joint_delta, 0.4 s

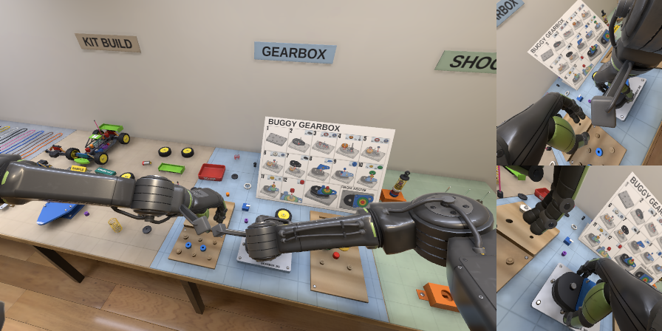R joints 79 7 -111 100 37 -79 108, 439 51 42, 0 0 -100, 100 -1 0, 75, tips 15 2 124, 24 93 126, 6 91 125, -10 40 66, -21 39 59. L joints 102 61 -122 130 -135 46 -117, 417 181 134, 1 -2 -100, -90 43 -1, 24, tips 15 -28 124, 24 -66 126, 7 -66 126, -10 -40 66, -21 -39 59. Torso joints 449. Base. Camera 106 20 627, 74 16 -65, 21 -98 0

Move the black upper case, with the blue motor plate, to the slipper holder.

R500500500500499500501492t500503500i500494500m500496500r500500500l500500500 L500500500500500500500499t500499500i500500500m500500500r500500500l501499500 B500500500
